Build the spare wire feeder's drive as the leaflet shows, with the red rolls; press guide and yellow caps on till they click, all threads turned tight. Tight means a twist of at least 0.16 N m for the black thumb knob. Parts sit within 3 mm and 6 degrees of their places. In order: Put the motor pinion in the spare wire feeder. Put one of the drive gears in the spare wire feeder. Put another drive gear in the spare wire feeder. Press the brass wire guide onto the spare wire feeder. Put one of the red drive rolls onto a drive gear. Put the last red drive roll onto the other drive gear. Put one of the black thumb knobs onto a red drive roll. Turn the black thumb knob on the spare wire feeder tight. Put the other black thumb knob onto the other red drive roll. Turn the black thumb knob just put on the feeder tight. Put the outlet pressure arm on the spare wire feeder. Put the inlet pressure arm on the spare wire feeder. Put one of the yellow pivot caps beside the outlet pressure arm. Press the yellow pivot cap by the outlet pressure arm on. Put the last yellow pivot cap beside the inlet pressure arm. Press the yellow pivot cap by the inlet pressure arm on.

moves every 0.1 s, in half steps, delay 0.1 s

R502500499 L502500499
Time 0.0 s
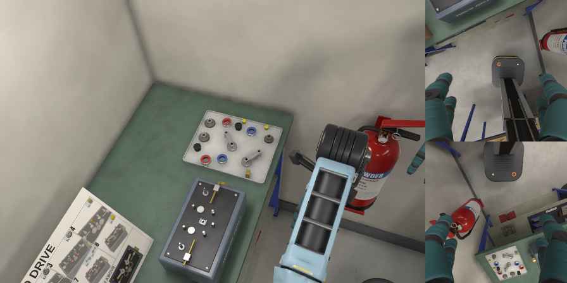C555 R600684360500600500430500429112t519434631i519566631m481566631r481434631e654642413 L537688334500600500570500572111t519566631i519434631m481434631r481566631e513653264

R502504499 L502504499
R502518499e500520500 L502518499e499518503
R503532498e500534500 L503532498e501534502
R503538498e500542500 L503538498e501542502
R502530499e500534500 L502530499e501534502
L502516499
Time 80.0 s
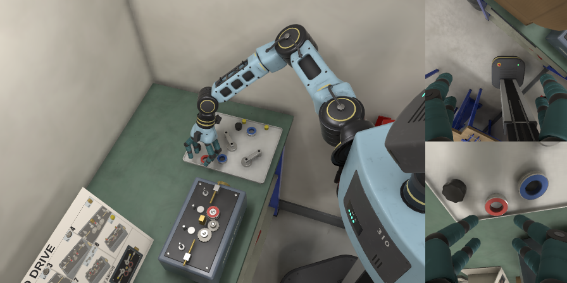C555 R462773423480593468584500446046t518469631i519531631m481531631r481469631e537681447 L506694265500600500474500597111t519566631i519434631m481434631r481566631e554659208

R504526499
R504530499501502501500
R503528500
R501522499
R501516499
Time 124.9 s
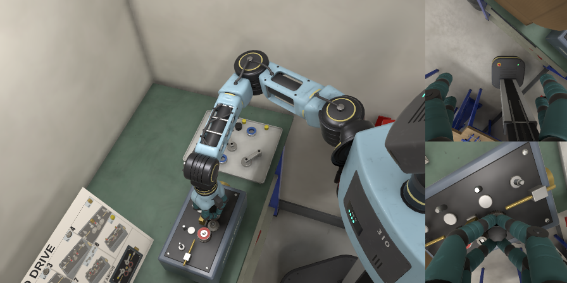C555 R473748363500600500585500553000t519495632i519508632m481508632r481494631e508686431 L506695264500600500474500597111t519566631i519434631m481434631r481566631e554658208

R503500500500644500500t500510495i500485493m500484492r500512494
R501498499500646500500e497500497
R501498499500646500500m500486493
R501498499500646500500
R503498497500646500500
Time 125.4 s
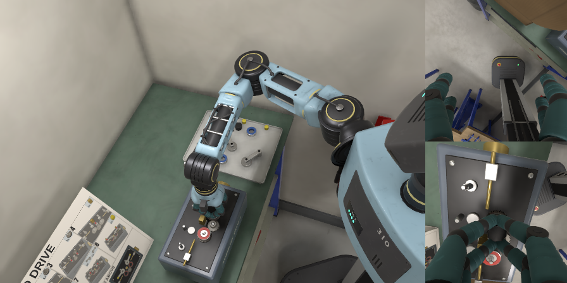C555 R473748363500600500591500460000t519495631i519507631m481506631r481495631e508686431 L506694265500600500474500597111t519566631i519434631m481434631r481566631e554659208

R503498497500646500500
R503500497500646500500
R501500499500646500500e497500497
R501498499500646500500
R500498497500648500500
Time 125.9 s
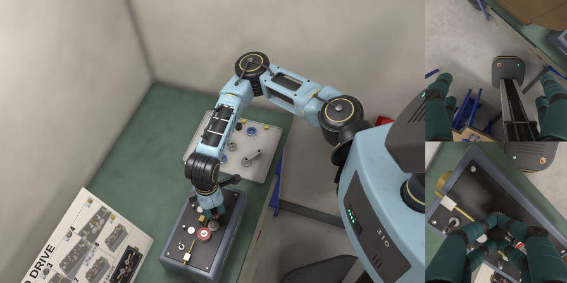C555 R473748363500600500517500401000t519495631i519506631m481506631r481495631e508687431 L506694265500600500474500597111t519566631i519434631m481434631r481566631e554659208

R500498497500648500500
R500500497500646500500
R501500499500646500500
R501500499500646500500e499500499
R501498499500646500500
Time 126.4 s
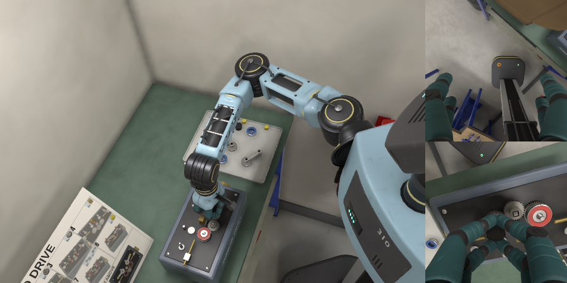C555 R473748363500600500427500432000t519495631i519506631m481506631r481495631e508688431 L506694264500600500474500597111t519566631i519434631m481434631r481566631e554659208

R501498499500646500500
R501500499500646500500
R501500499501646501500
R501498499501646501500
R501498499501646501500e497500497
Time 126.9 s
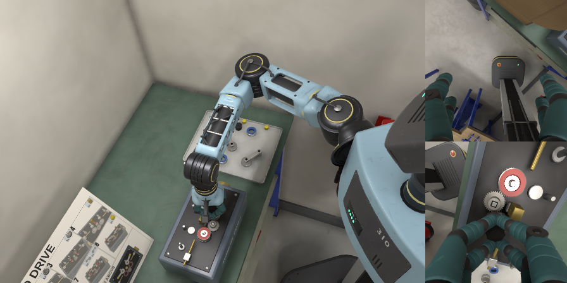C555 R473748363500600500403500523000t519495631i519506631m481506631r481495631e508688431 L506694265500600500474500597111t519566631i519434631m481434631r481566631e554659208

R501498499500646500500
R501500499500646500500
R501500499500646500500
R501500499500646500500
R501498499501646501500
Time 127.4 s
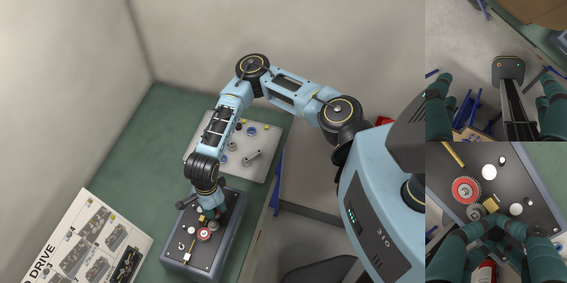C555 R473748363501600500456500590000t519495631i519506631m481506631r481495630e509689431 L506694265500600500474500597111t519566631i519434631m481434631r481566631e554659208

R501500499501624501500
R501498499500582500500
hold
hold
hold
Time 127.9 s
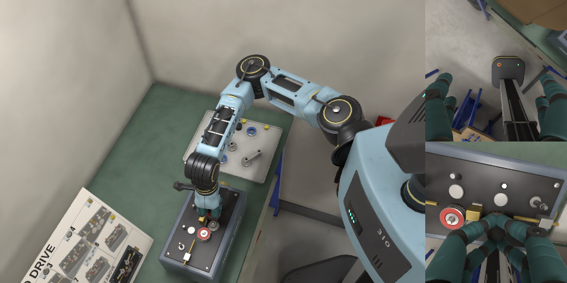C555 R473748363500600500520500598000t519495631i519506631m481506631r481495630e509690431 L506694264500600500474500597111t519566631i519434631m481434631r481566631e554659208

hold
hold
R501492499t499508496i500488494m500488494r500509495
R501484499501496501500t499501498i500496497m500496497r500502498
R501478499501484501500t500493499i500505499m500505499r500494500e496490498
R501478499500464500500t500491500i500507500m500508500r500492501e494486497
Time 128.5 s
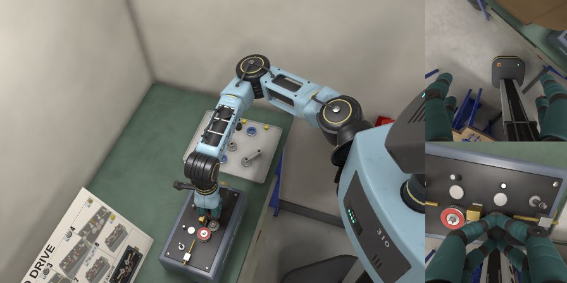C555 R473747363500600500518500598000t519493631i519507631m481507631r481493630e509689431 L506695264500600500474500597111t519566631i519434631m481434631r481566631e554659208

R501484499500428500500
R503492500500394500500
R503496500500368500500i500502500
R503498500500356500500
R503500500500352500500
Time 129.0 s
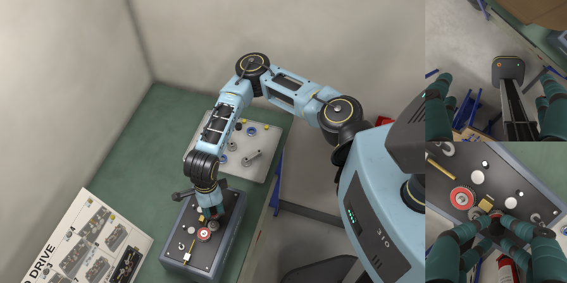C555 R473745363500600500453500589012t519486631i519514631m481514631r481486631e509688431 L506695264500600500474500597111t519566631i519434631m481434631r481566631e554659208

R503500500500352500500
R503500500500352500500e499492501
R501498501500352500500
R501498501500352500500
R500498500500350500500
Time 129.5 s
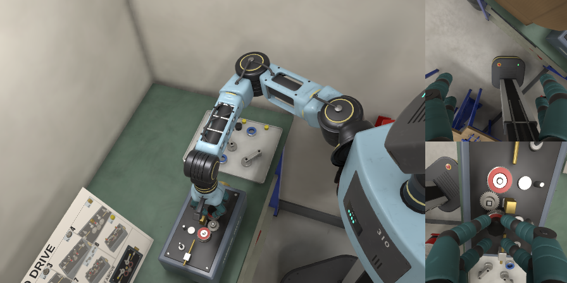C555 R473745363500600500400500509012t519486631i519514631m481514631r481486631e509687431 L506695264500600500474500597111t519566631i519434631m481434631r481566631e554659208

R503500500500350500500
R501498499500350500500
R503498500500352500500
R503498500500352500500
R503500500500352500500e496496496
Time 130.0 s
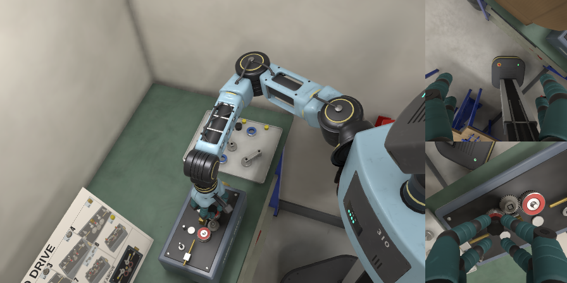C555 R473745363500600500439500420012t519486631i519514631m481514631r481486631e509687431 L506695264500600500474500597111t519566631i519434631m481434631r481566631e554659208

R503500500500350500500
R501500499500350500500
R501498499500352500500
R501498499500352500500
R503498500500352500500e496496496
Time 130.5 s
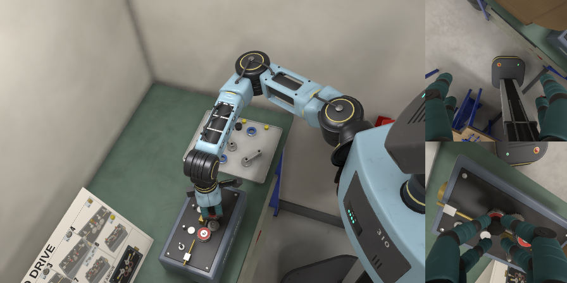C555 R473745363500600500535500406012t519486631i519514631m481514631r481486631e508686431 L506695264500600500474500597111t519566631i519434631m481434631r481566631e554659208

R503498500500350500500
R503498500500350500500
R503500500500352500500
R503500500500352500500
R503500500499352501500e497496497
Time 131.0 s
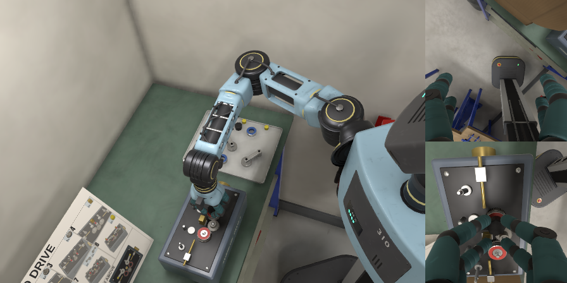C555 R473745363501600500595499469012t519486631i519514631m481514631r481486631e508686431 L506695264500600500474500597111t519566631i519434631m481434631r481566631e554658208

R503498500499350501500
R503498500499350501500
R503498500499356501500
R501508499500380500500
R501514499501412501500
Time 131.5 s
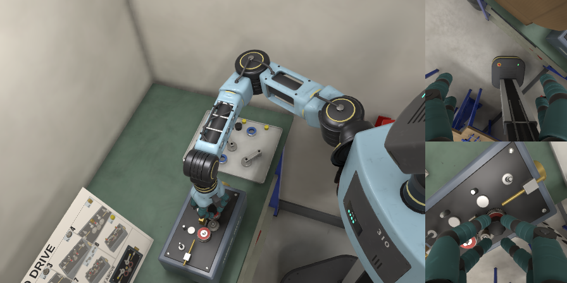C555 R473745363500600500578500563012t519486631i519514631m481514631r481486631e508685431 L506694264500600500474500597111t519566631i519434631m481434631r481566631e554659208

R501518499501448501500
R501518499
hold
hold
hold
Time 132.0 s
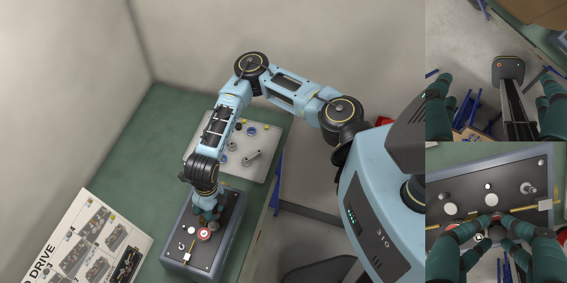C555 R473748363500600500555500584012t519486631i519514631m481514631r481486631e508687430 L506695264500600500474500597111t519566631i519434631m481434631r481566631e554659208

hold
Rt500505500i500495500m500495500r500505500
hold
Rt500505500m500494500r500506500
Rt500505500i500495500m500494500r500506500
R503500500500506500500t500505500i500495500m500494500r500505500
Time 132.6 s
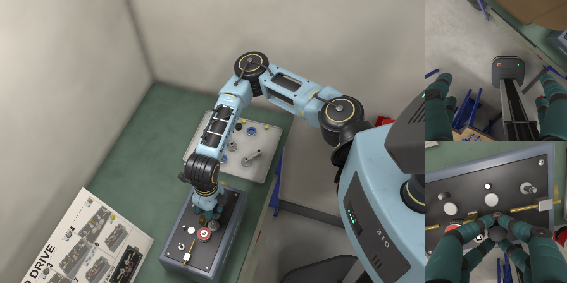C555 R473748363500600500555500584002t519492631i519509631m481509632r481492631e508687431 L506694264500600500474500597111t519566631i519434631m481434631r481566631e554659208

R501500499500542500500t500504500i500495500e499494501
R501500499500586500500t500503499i500494498m500493497r500506498
R501500499500620500500t500507497i500489495m500488494r500512495
R501500499500638500500t500509495i500487493m500485492r500514493
R503500500500644500500t500510495i500486493m500484492r500514492
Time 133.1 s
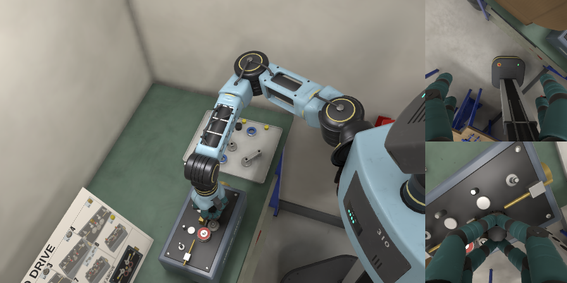C555 R473748363500600500585500553000t519495631i519507631m481507632r481495631e508686430 L506695264500600500474500597111t519566631i519434631m481434631r481566631e554659208

R503500500500646500500r500514493
R501498499500646500500
R503498497500646500500e499500499
R503498497500646500500
R503500497500646500500
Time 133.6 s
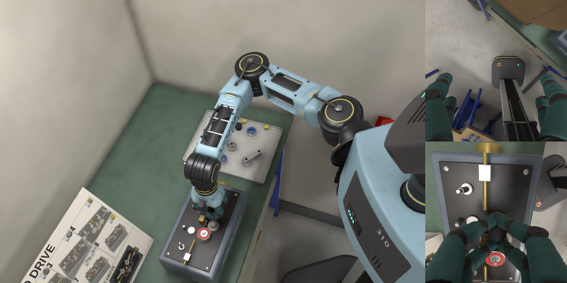C555 R473748363500600500591500459000t519495631i519506631m481507632r481496631e508687431 L506694265500600500474500597111t519566631i519434631m481434631r481566631e554659208

R503500497500646500500
R502498496500646500500
R502498496500646500500
R500498497500646500500e496500496
R500500497500646500500
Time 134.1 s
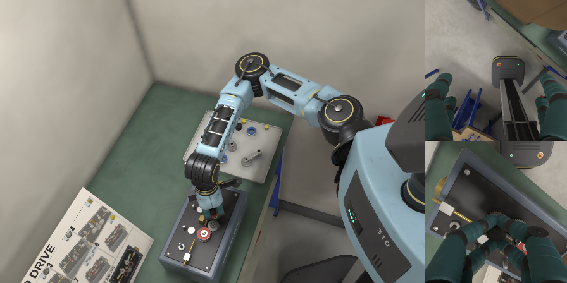C555 R473748363500600500506500400000t519495631i519506631m481506632r481495631e508688431 L506694265500600500474500597111t519566631i519434631m481434631r481566631e554659208

R501500499500646500500
R501498499500646500500
R501498499500646500500
R501500499500646500500
R501500499500646500500
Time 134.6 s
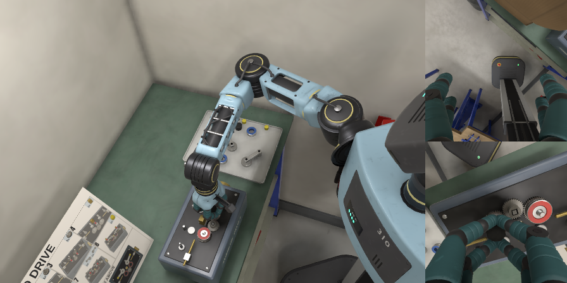C555 R473748363500600500420500439000t519495631i519506631m481506632r481495631e509688431 L506694264500600500474500597111t519566631i519434631m481434631r481566631e554659208

R501500499500646500500e499500499
R501500499500646500500
R501498499500644500500
R501498499501644501500
R501500499501646501500
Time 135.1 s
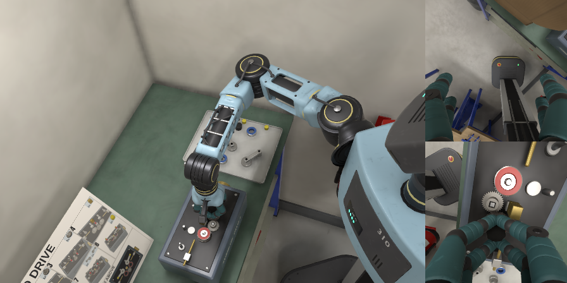C555 R473748363501600500403501523000t519495631i519506631m481506632r481495631e509689431 L506694264500600500474500597111t519566631i519434631m481434631r481566631e554659208

R501500499501646501500
R501500499500646500500e499500499
R501500499500646500500
R501500499500646500500
R501498499500640500500
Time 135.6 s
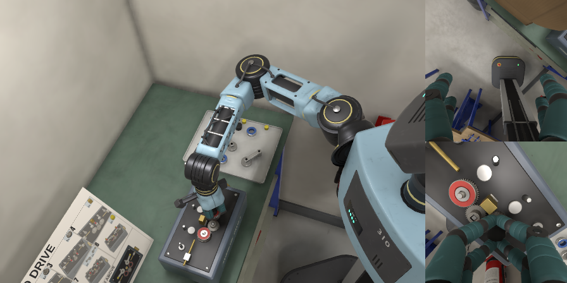C555 R474748363500600500474500597000t519495631i519506631m481507632r481495631e509689431 L506694264500600500474500597111t519566631i519434631m481434631r481566631e554659208

R501500499500602500500
R501500499500560500500
hold
hold
hold
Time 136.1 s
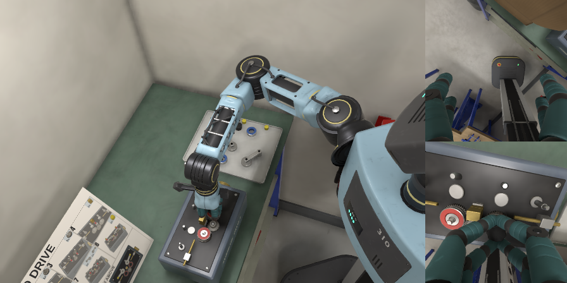C555 R473749363500600500519500598000t519495631i519506631m481507632r481496631e509690431 L506694264500600500474500597111t519566631i519434631m481434631r481566631e554659208

hold
R500490500t500508496r500513493
R500482500500498500500t500502498i500494496m500492495r500505496
R500476500500484500500t500489500i500508499m500507498r500490499
R501474499501466501500t500481500i500518500m500517499r500481500
R503482500501434501500t500483501i500518501m500517501r500481501
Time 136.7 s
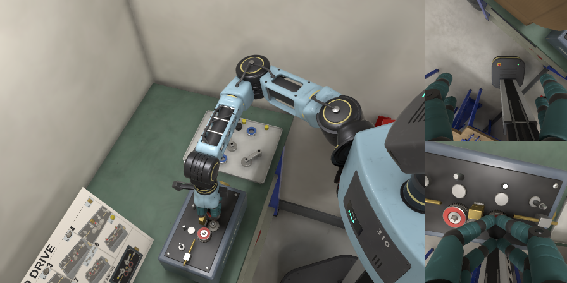C555 R473746363500600500516500599003t519489630i519509630m481509630r481492630e509690431 L506694264500600500474500597111t519566631i519434631m481434631r481566631e554659208

R503490500500408500500m500513501
R503496500500388500500e497490500
R503498500500378500500
R503500500500376500500
R503500500500374500500
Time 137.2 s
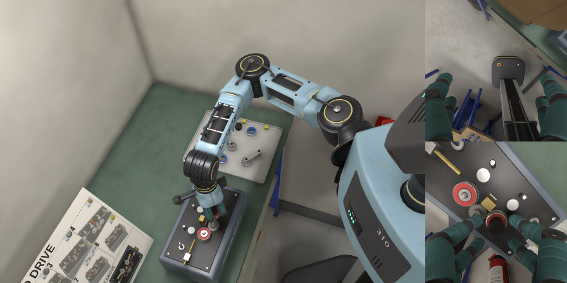C555 R473745363500600500445500584033t519476631i519525631m481525631r481475631e509688431 L506695264500600500474500597111t519566631i519434631m481434631r481566631e554659208

R501500501500374500500
R501498501500378500500
R500498508500396500500
R496498517500418500500
R495502524500436500500
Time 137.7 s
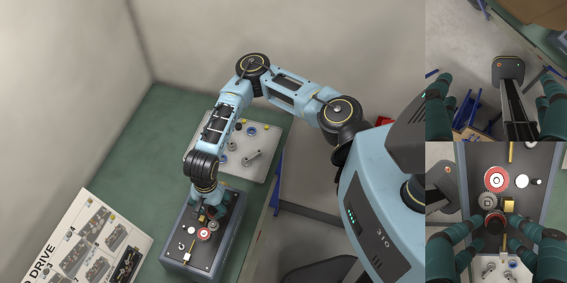C555 R473745363500600500404500528033t519476631i519525631m481525631r481475632e509688431 L506695264500600500474500597111t519566631i519434631m481434631r481566631e554659208

R495504527500446500500
R496512520500448500500
R498516513500450500500
R501520504500448500500
R501518501500452500500
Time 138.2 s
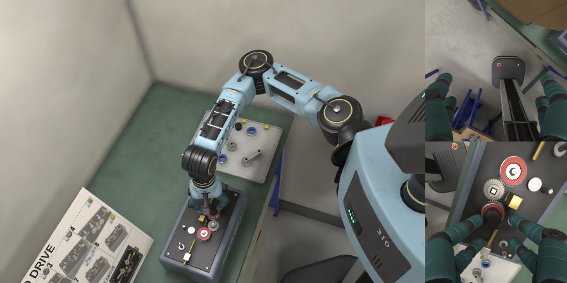C555 R472747367500600500401500487033t519476631i519525631m481525631r481475632e511688433 L506694264500600500474500597111t519566631i519434631m481434631r481566631e554659208

R503512500500464500500
hold
hold
hold
hold
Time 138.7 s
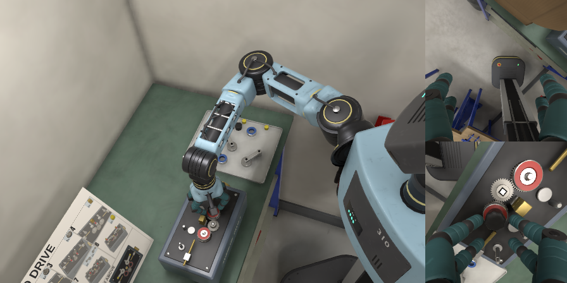C555 R472749367500600500404500471033t519476631i519525631m481525631r481475632e511688433 L506694264500600500474500597111t519566631i519434631m481434631r481566631e554659208

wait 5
Rt500512500i500488500m500487500r500513500
hold
Rt500509500i500488500m500488500r500512500
R500498500t500508496i500489495m500491495r500510495
Rt500519490i500472485m500477486r500523486
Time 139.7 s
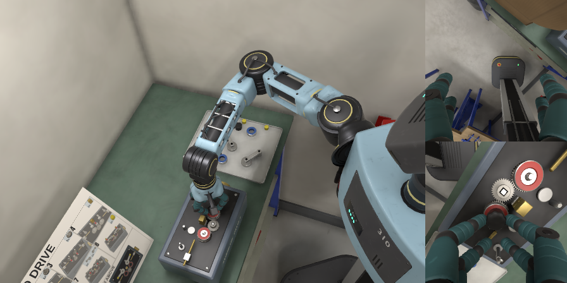C555 R472748368500600500404500471021t519481632i519519632m481512631r481489631e511688433 L506694264500600500474500597111t519566631i519434631m481434631r481566631e554659208

Rt500527484i500462474m500469477r500531477
R501498499500506500500t499528484i500461474r500526480
R504496499500518500500t499529484i500461473m500474481r500526480
R506496500500530500500
R507496502500538500500
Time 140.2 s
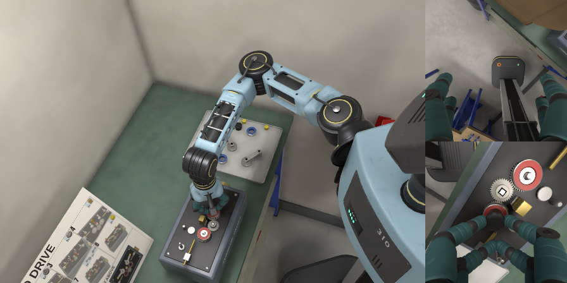C555 R472749367500600500403500478019t518482630i519517631m481505626r481495626e511688433 L506694264500600500474500597111t519566631i519434631m481434631r481566631e554659208

R507496502500536500500t501529484
hold
hold
hold
hold
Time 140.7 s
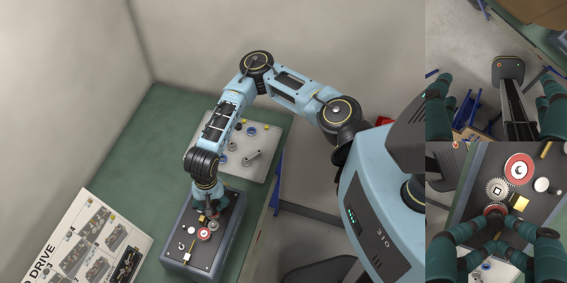C555 R473749368500600500400500493019t518482630i519517631m481505626r481495626e512688433 L506694264500600500474500597111t519566631i519434631m481434631r481566631e554659208

hold
R503496500500510500500
R504496499500520500500
R506496500500528500500
R507496499500530500500e500490503
hold
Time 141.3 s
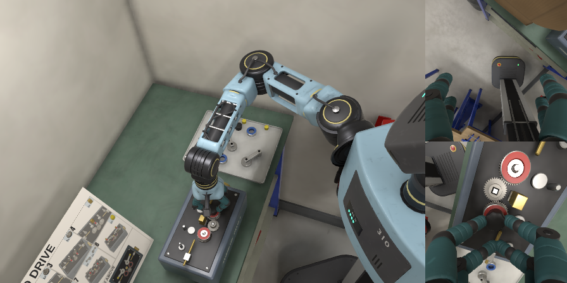C555 R473749368500600500400500504019t518482630i519517631m481505626r481495626e512688433 L506694264500600500474500597111t519566631i519434631m481434631r481566631e554659208

hold
hold
Rt501528485i499461472
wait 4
R501494499i499461472
Ri499461472
Ri499461472
Ri498461472
Ri498461472
Ri498461472
Ri498461472
